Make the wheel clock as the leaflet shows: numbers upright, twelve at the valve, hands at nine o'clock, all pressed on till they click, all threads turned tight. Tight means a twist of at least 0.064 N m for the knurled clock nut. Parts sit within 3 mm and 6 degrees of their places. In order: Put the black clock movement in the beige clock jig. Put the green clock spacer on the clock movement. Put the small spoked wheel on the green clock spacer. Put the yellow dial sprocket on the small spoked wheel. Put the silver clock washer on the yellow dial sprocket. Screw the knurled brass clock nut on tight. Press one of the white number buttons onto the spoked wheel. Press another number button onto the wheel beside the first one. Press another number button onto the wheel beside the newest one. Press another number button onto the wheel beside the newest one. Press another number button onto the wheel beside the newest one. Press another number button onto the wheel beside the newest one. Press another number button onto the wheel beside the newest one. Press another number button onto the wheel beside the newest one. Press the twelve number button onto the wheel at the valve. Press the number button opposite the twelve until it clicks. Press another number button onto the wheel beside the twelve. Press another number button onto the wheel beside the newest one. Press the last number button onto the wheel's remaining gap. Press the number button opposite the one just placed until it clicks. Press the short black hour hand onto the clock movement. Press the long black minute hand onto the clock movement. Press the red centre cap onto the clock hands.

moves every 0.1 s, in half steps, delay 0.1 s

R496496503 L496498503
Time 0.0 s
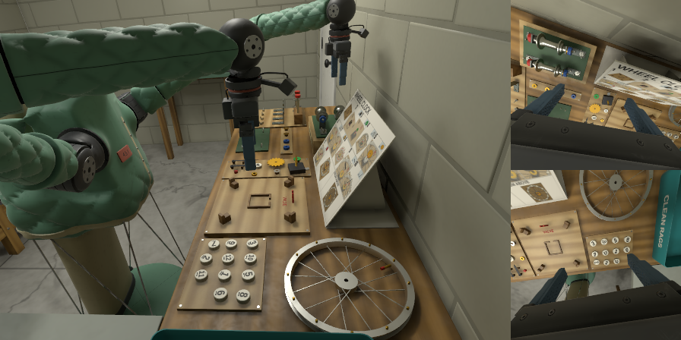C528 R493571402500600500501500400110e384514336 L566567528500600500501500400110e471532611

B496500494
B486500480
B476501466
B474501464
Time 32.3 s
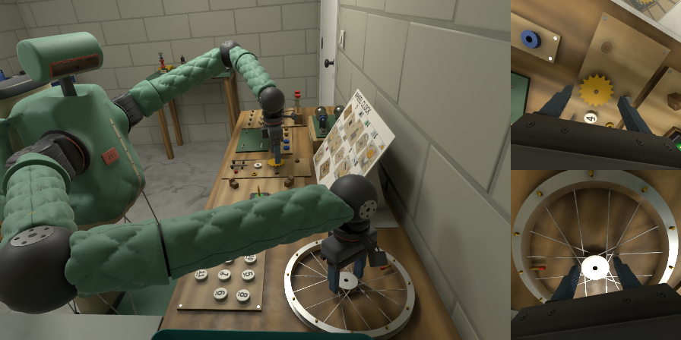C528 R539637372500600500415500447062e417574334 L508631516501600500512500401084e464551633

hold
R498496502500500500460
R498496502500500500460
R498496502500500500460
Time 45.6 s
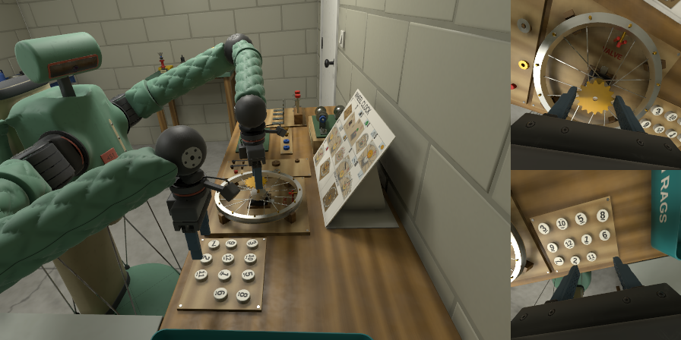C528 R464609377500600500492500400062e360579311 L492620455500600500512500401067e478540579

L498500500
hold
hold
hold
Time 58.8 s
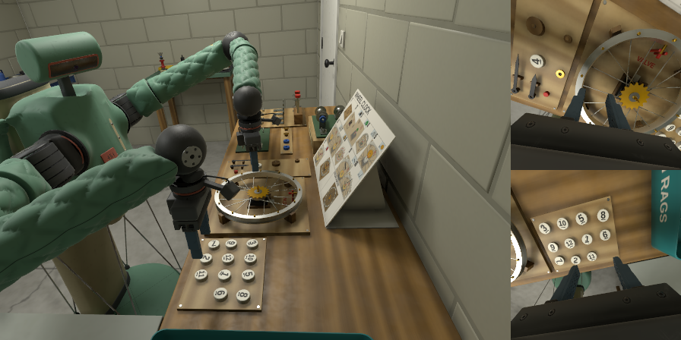C528 R464609378500600500492500400062e360579311 L490619480501600500514500401038e474540600

L490508595500474502500e473510578
L493522574500484500500
L494540550500490500500
L496550525
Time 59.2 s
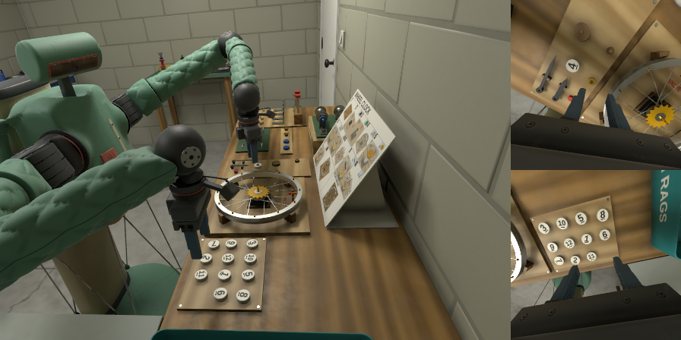C528 R463609377500600500492500400062e359579311 L488622498500600499530499405038e467540619

L497548509
L498532502
L498514500
L496506503
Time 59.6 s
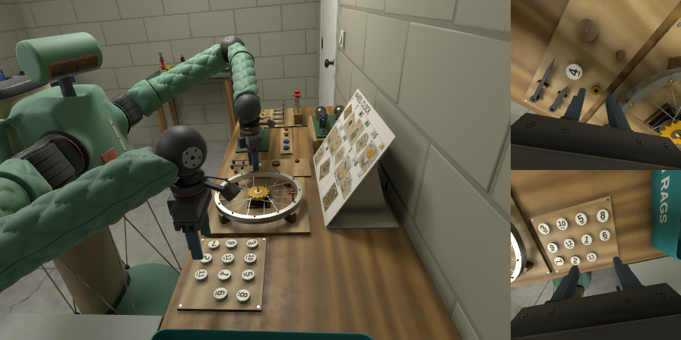C528 R464609377500600500492500400062e360579311 L488631499500600500531500405038e468546621

L498500502
hold
hold
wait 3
L498498500
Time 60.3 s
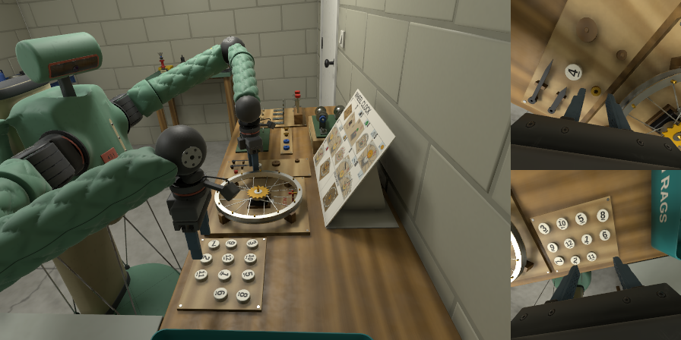C528 R464609377500600500492500400062e360579311 L488632499500600500531500405038e468546621

hold
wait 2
L498502500e506500487
L496510501
L496518501
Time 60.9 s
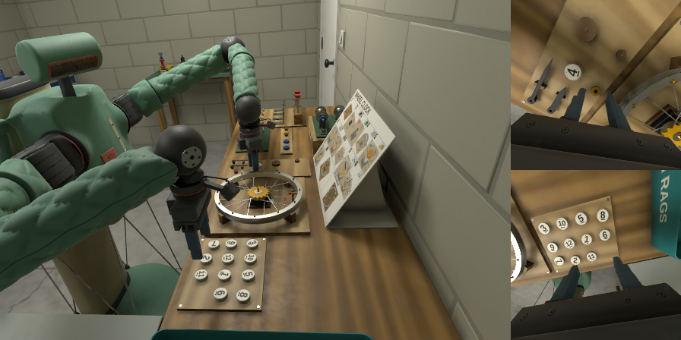C528 R464609377500600500492500400062e360579311 L488632499500600500531500405038e468546620

L496524501
L498520500
L498512500
hold
